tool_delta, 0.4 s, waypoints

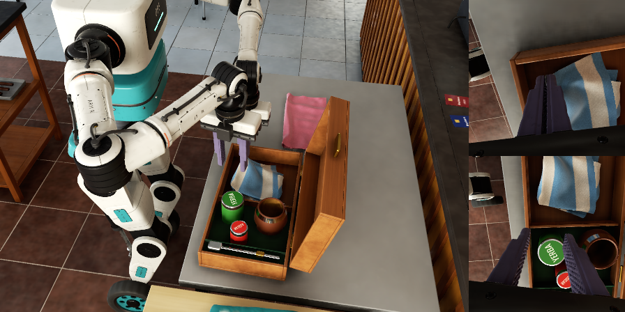R 0 796 806, 3 100 9, 93 0 -36, 47. L 32 904 960, 0 100 -2, 98 0 -21, 2. Base. Camera 973, 0 69 72, 100 0 0

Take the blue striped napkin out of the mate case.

R500500500 L517516357500487499502 B500500500
